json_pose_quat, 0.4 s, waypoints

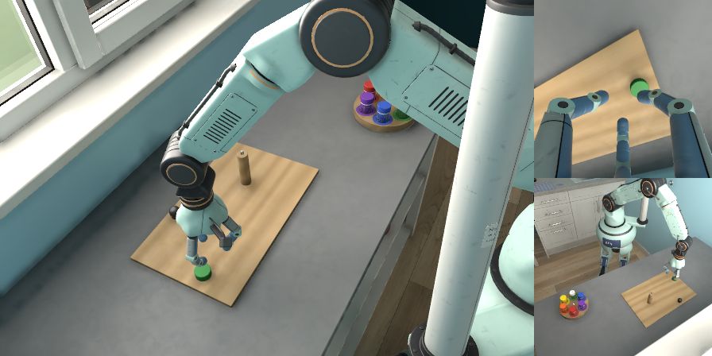R 280 475 74, 1 -1 -100, 21 98 0, 46, tips 0 -31 146, 27 16 147, -27 15 146. Base. Camera -308 482 854, 68 -16 -72, -29 -96 -6
{"arm": {"position": [0.280, 0.475, 0.074], "rotation": [0.006, 0.106, 0.994, -0.002], "gripper": 0.046, "thumb": [0.000, -0.031, 0.146], "index": [0.027, 0.016, 0.147], "middle": [-0.027, 0.015, 0.146]}, "base": [0.000, 0.000, 0.000]}

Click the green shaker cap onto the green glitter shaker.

{"arm": {"position": [0.264, 0.505, 0.060], "rotation": [0.003, 0.081, 0.997, 0.004], "thumb": [0.000, -0.032, 0.146], "index": [0.026, 0.016, 0.147]}}
